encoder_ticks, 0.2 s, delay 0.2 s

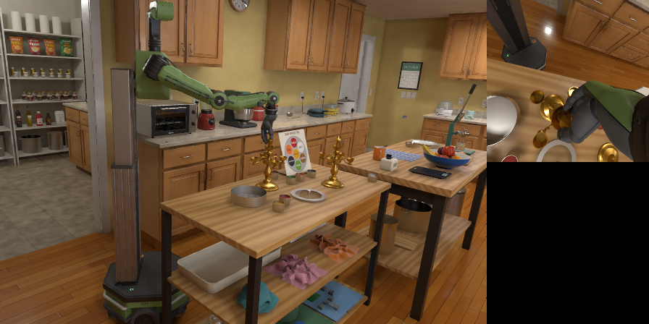R joints 60 -3 40 -100 -102, 657 -174 269, 15 -56 -81, -20 79 -58, 38, tips 15 20 125, 24 73 126, 7 73 125, -10 40 66. Torso joints 929. Base. Camera 219 -1988 640, 16 95 -26, 99 -15 5
2731,2017,2503,912,885,38,15,20,125,24,73,126,7,73,125,-10,40,66,929,0,0,2048

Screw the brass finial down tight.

2672,2028,2627,803,296,38,15,20,125,24,73,126,7,73,125,-10,40,65,929,0,0,2048
